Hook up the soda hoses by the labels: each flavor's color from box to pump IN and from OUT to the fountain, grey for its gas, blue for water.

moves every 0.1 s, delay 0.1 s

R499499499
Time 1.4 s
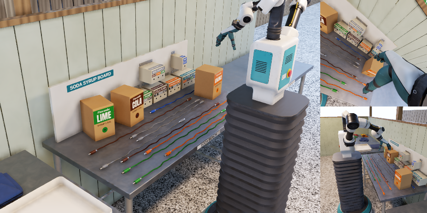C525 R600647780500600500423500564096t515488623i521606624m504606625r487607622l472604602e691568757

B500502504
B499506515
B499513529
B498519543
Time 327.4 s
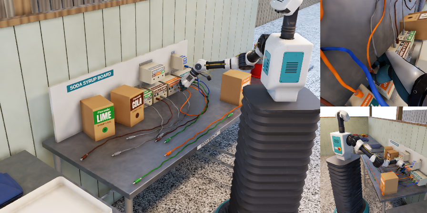C525 R541740831470576558442534426003t514534624i516559626m507545563r490543556l478542551e633671781

R498498500t501512496i502486495
R499498500
hold
Rt501515495i503483494
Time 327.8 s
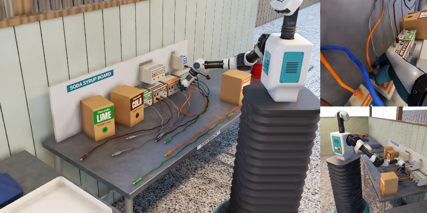C525 R541740831470576557442534426003t515534624i516559626m507545563r490543556l478542551e632672781

Rt500513496i502485495
Rt501514496
Rt501519493i503480492
R499498500t502523491i505476489
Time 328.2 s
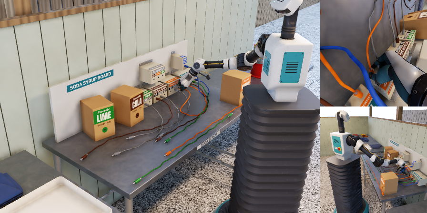C525 R541740831470576557442534426003t515534624i516559626m507545563r490543556l478542551e632672781

R498498501t502526489i505473487
Rt503528487i506471485
Rt503530486i506470484
hold
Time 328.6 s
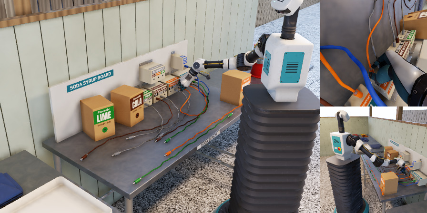C525 R541740831470576557442534425002t515535623i516559625m507545563r490543556l478542551e631672781

R500499499
hold
hold
R500497497
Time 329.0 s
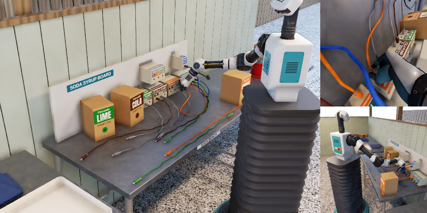C525 R541740831470576557442534426002t515535623i516559625m507545563r490543556l478542551e631672781

R500496498
R500497500t502526489i505472487
R499498501t501518494i503480492
Rt501514495i503484494l500500499
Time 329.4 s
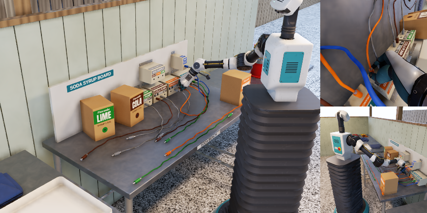C525 R541739831470576557442534425002t515535624i516559626m507545563r490543556l478542551e631672781

R498498501t501517494i503480492
R499499501t502521492i504478491
R501499500t502524490i505475488
Rt502527488i505472486l500500501
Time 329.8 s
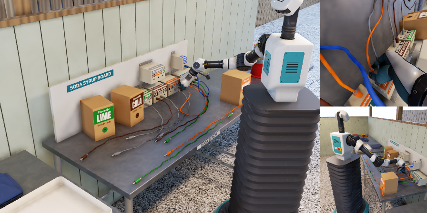C525 R541739831470576557442534425003t515534624i516559625m507545563r490543556l478542550e631672781

R499498501t503530486i506469484
hold
R498497500t503529487
R498498501
